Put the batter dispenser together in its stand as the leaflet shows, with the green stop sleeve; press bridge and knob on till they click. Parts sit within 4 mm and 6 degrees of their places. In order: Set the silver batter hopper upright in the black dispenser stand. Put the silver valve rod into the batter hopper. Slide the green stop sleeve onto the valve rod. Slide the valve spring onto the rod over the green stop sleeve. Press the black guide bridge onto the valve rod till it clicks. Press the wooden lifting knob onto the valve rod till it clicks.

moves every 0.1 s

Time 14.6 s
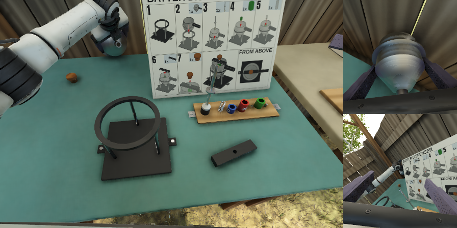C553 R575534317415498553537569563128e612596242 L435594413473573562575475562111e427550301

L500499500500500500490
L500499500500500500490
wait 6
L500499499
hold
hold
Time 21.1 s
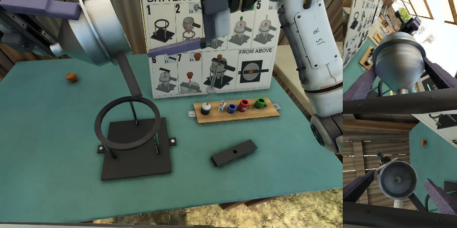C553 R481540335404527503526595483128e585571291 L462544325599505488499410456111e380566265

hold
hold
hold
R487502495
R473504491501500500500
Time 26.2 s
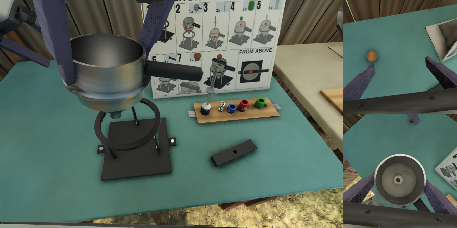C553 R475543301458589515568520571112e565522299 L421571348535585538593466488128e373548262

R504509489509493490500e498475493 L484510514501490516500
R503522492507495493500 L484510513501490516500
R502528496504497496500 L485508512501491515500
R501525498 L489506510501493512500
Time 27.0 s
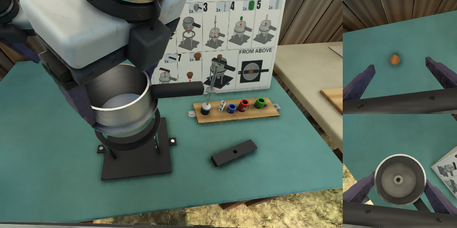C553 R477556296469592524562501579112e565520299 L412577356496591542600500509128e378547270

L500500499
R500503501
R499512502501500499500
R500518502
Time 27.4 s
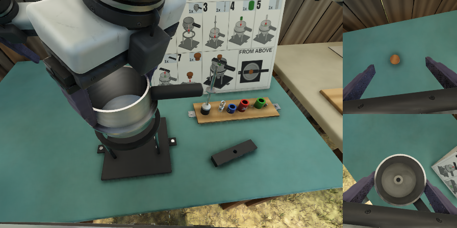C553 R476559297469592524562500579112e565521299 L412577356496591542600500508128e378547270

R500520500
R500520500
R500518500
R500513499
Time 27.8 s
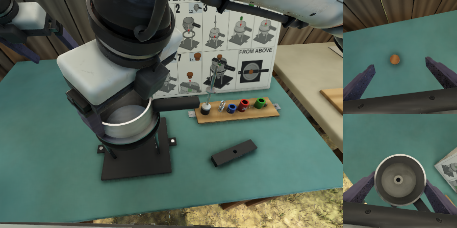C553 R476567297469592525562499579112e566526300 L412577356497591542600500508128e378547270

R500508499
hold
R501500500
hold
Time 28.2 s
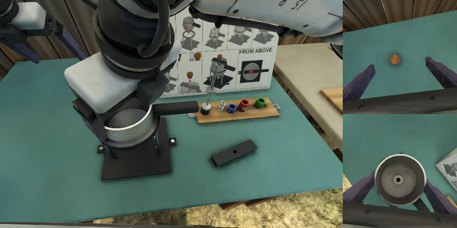C553 R476570297469592524562500579112e567527300 L412577356497591542600500508128e378547270

hold
hold
R500500500500500500516
hold
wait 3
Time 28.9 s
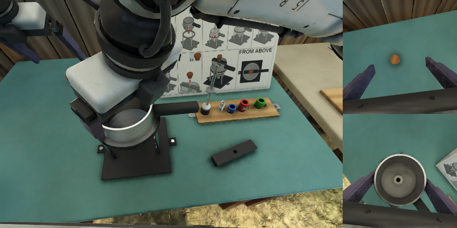C553 R476570297469592524562500579128e567528300 L412577356497591542600500508128e378547270

hold
hold
hold
R500484500
R501467500500500500491
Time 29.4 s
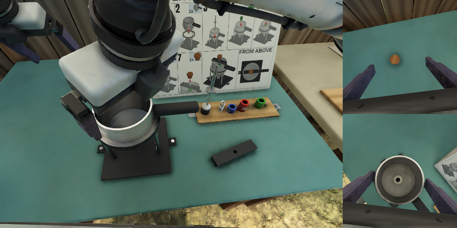C553 R476565297469592525562500579128e566526300 L412577356497591542600500508128e378547270

R507461503500501500500
R516463508500502500477
R530469515500504500500
R541477520500506500482e535491491
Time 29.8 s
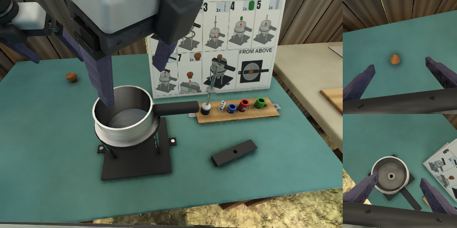C553 R486550302470592526565500576095e572519298 L412577356497591542600500508128e378547270

R547484523500507500500e541495489
R549491524500507500481e541501488
R549500524500507499500e544499483
R549508524500507499483e543505482
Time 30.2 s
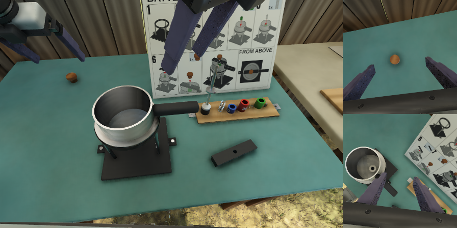C553 R507548313473592529573500569057e591518292 L412577356497591542600500508128e378547270

R549514523500507500500e539514483
R546519522500507500490
R537518518500506499500
R527513513500504499500
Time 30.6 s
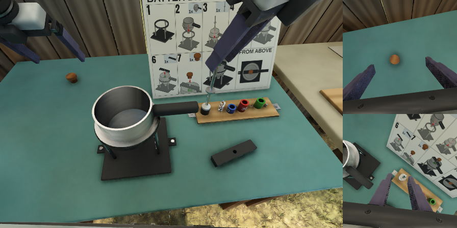C553 R525555322476592531579500562040e606525285 L412577356497591542600500508128e377547270

R515507507
hold
hold
hold
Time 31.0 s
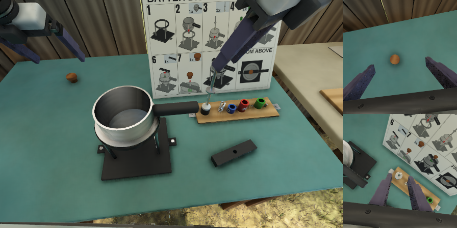C553 R528556323476592531579500561040e609527284 L412577356497591542600500508128e378547270

hold
R497514503
R495527506500501500500
R495531507
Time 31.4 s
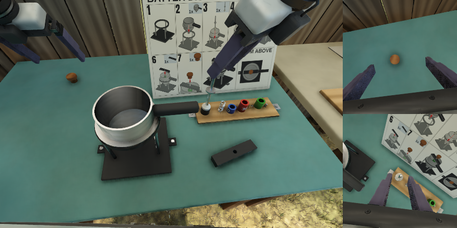C553 R526564324477592531580499560040e609530284 L412577356497591542600500508128e378547270

R496528506
R497519504
R498510502
R499504501
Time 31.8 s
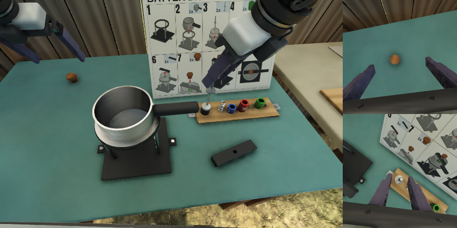C553 R525571326477592531580500560040e609534285 L412577356497591542600500508128e378547270

hold
hold
R500499500500500500460
R500500500
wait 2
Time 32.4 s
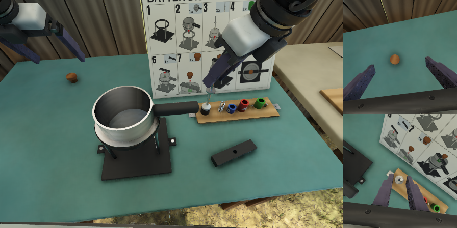C553 R525571326477592531580500560021e609534285 L412577356497591542600500508128e378547270

hold
hold
hold
hold
R500487500
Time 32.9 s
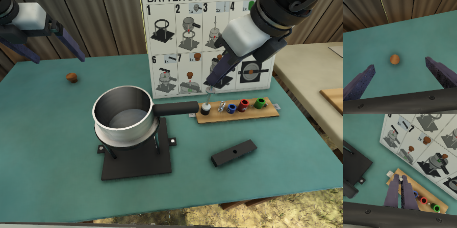C553 R525571326477592531580500560007e609534285 L412577356497591542600500508128e378547270

R500474500
R500469500
R500469500
R497467499500499500500
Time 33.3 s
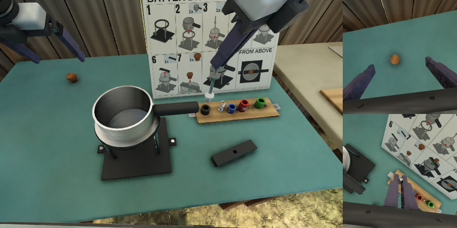C553 R525557326477592531580500560007e606528286 L412577356496591542600500508128e378547270

R493465496500498500500
R485464492500497500500
R477464487500496500500
R469465483500494500500e475472505
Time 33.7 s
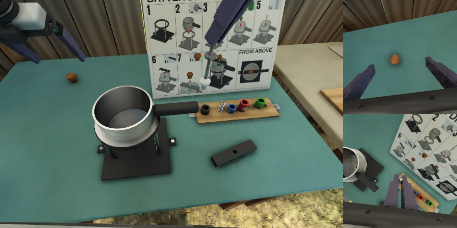C553 R519543322476592530577500564007e599519288 L412577356496591542600500508128e378547270

R464467480501492500500e475465500
R461469478501492500500e473467499
R461470477500492501500e469472500
R459473477500491501500
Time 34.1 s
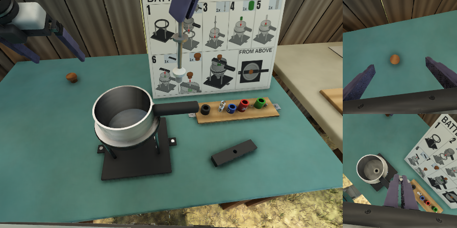C553 R500527311472592526568500574007e586505288 L412577356496591542600500508128e378547270

R457478477500491501500
R456490475500491500500
R457504475500491500500
R464519480500493501500
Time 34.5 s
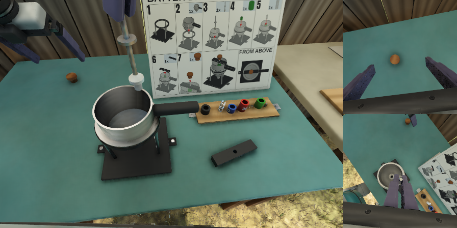C553 R482526300469592522557499582007e570498289 L412577356496591542600500508128e378547270

R474531486500495501500
R486537492500497501500
R494537496
R498536499
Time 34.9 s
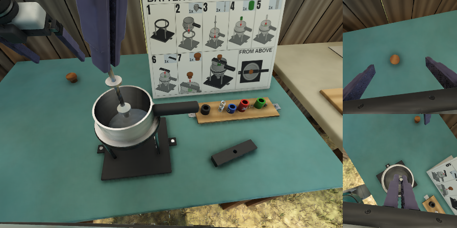C553 R476541297467592521554500584007e568504292 L412577356497591542600500508128e378547270

R500536500
R501530500
R501521500
R500511500
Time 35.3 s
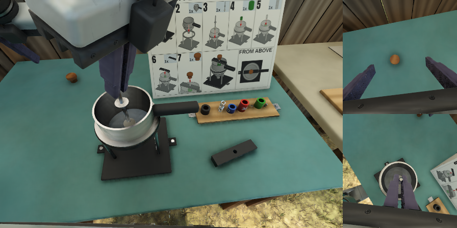C553 R476553297467592521554500584007e570511295 L412577356497591542600500508128e378547270

hold
hold
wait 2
R500506500
R500513499
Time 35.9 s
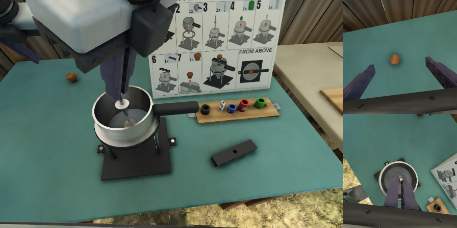C553 R476555297467592521554500584007e570511296 L412577356497591542600500508128e378547270

R500517499
R501517500
R501516500
R500514500
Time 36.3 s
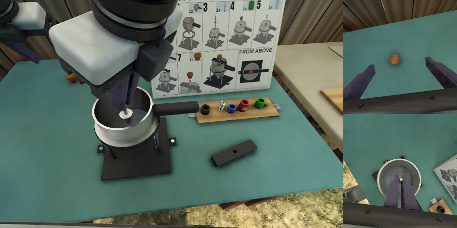C553 R476562297467592521554500584007e570515297 L412577356497591542600500508128e378547270

R500509500
R500505500
hold
hold
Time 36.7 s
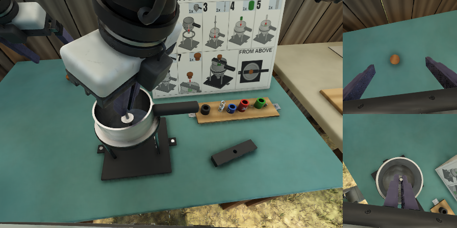C553 R476565297467592521554500584007e571516297 L412577356497591542600500508128e378547270

R500500500500500500525
hold
hold
hold
hold
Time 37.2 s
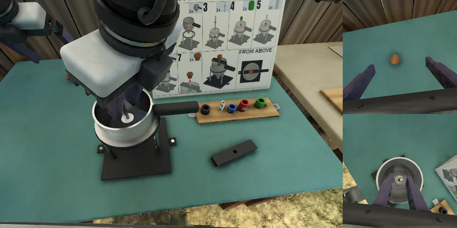C553 R476565297467592521554500584032e571516297 L412577356497591542600500508128e378547270

hold
hold
hold
hold
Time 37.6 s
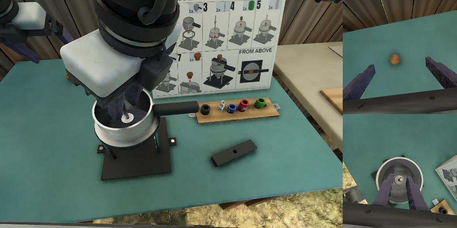C553 R476565297467592521554500584032e571516297 L412577356497591542600500508128e378547270

R505485496
R512470493
R517465493
R522468496
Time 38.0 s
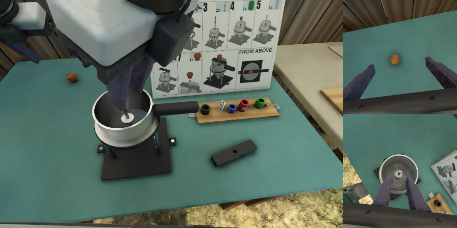C553 R481554295467592521554500584032e574512295 L412577356497591542600500508128e378547270

R533480504500499500500
R544493512500498500503
R550504518
R550510520499499499500
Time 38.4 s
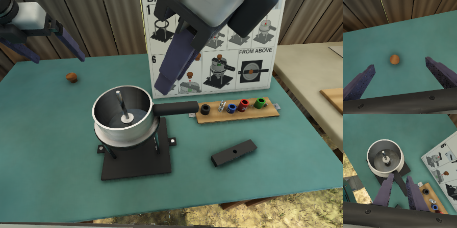C553 R501550300466592521553500585032e591515291 L412577356497591542600500508128e378547270

R550513520500498499500
R550514520
R549516520500499499500
R548518520500498499503
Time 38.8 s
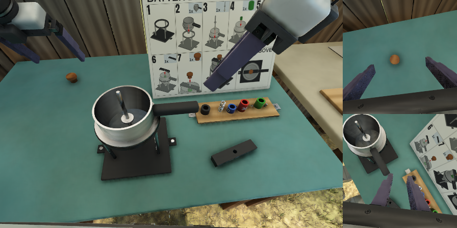C553 R523557310466592520550500587038e610527283 L412577356497591542600500508128e378547270

R547521520500498500500
R547523520500499500500
R546525519500499499500
R545526518500498499500
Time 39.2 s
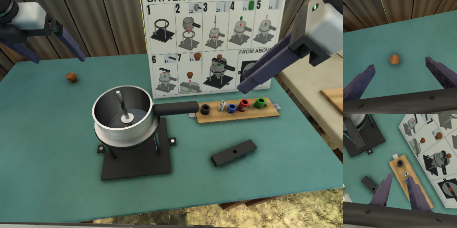C553 R541566318465592519548500588038e623536271 L412577356497591542600500508128e378547270

R545527518e518512473
R544528518500498499503e515509475
R544529518e512508478
R542529518500499500504
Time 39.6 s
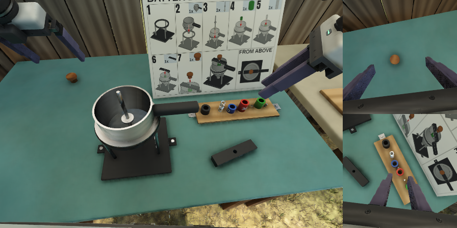C553 R563580327465592518546500589039e630541260 L412577356497591542600500508128e378547270

R535524515500499500500
R526517510
R514509506
R504503502501500499500
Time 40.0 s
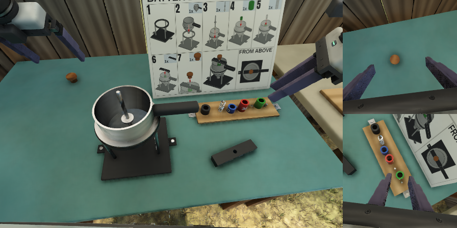C553 R572587331465592517545500589042e632543256 L412577356497591542600500508128e378547270

R500500500
hold
hold
hold
R496512502
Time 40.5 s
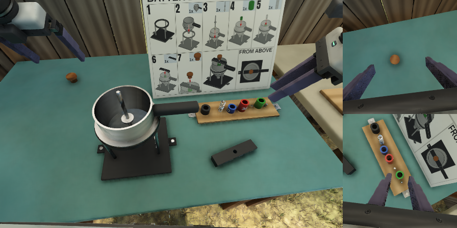C553 R572587331465592518545499589042e632543256 L412577356497591542600500508128e378547270

R493524503
R493527504
R494524503
R496517502
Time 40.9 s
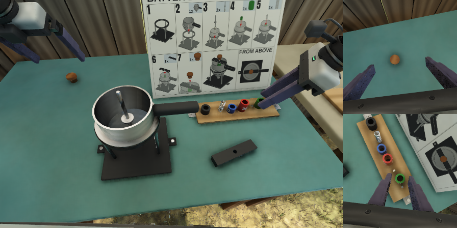C553 R569597332465592518545500590042e631546257 L412577356497591542600500508128e378547270

R499509501
hold
R500501500
R500500500500500500460
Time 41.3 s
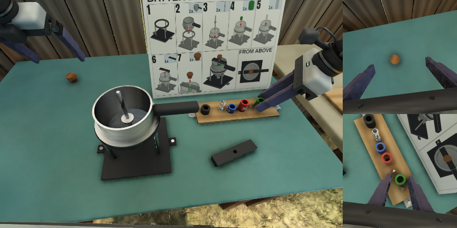C553 R569600333465592518545500590042e631547257 L412577356497591542600500508128e378547270

R500500500500500500460
R500500500500500500460
R500500500500500500472
hold
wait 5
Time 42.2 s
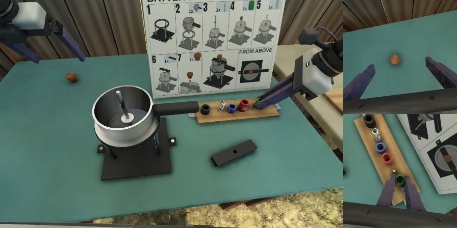C553 R569600333465592518545500590023e631547257 L412577356497591542600500508128e378547270

R500488500
R499475500
R492468498
R484468495
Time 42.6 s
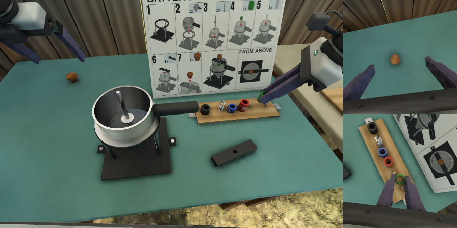C553 R568591332465592518545500589023e630545258 L412577356497591542600500508128e378547270

R473471490
R463475486500501500500
R457477484500502500500e490489519
R455478484
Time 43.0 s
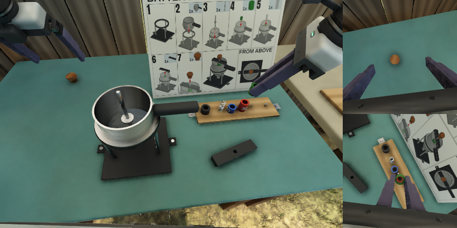C553 R553579326466592519546499589023e627541265 L412577356496591542600500508128e378547270

R454478484499501501500
R454478484499502501500
R455479483
R455479483500501501500
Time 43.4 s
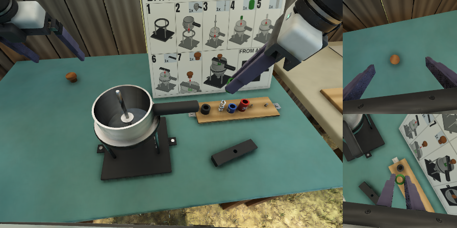C553 R533569319466592519548500588023e618536276 L412577356496591542600500508128e378547270

R455479483500501501500
R455478484500502500500
R455478484
R455479484500501501500
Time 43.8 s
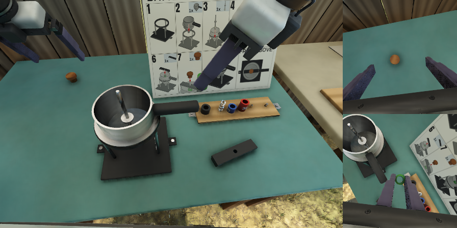C553 R513559311467592519550500587023e603527288 L412577356496591542600500508128e378547270

R455479484500501501500
R455478484500502501500
R455478483e458473510
R455479483500501501500e458473506
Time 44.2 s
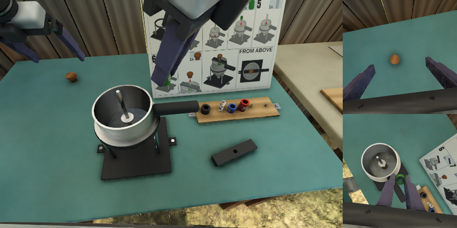C553 R496551304467592520552500585023e585516294 L412577356496591542600500508128e378547270

R456482484500501501500
R459486486
R473498491501501500500
R489510496
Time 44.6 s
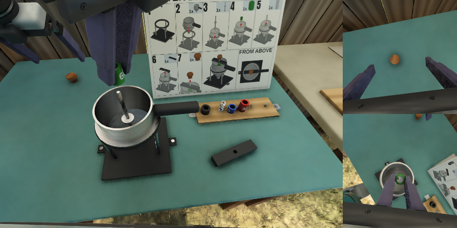C553 R477545297468592521554499584023e568508294 L412577356497591542600500508128e378547270

R498510499500500501500
hold
hold
hold
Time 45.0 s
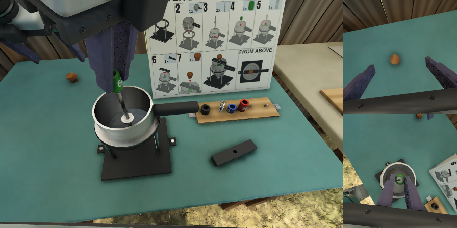C553 R476548297467592521554500584023e568510295 L412577356497591542600500508128e378547270

R500504500
R500510500
R500520500
R501528500
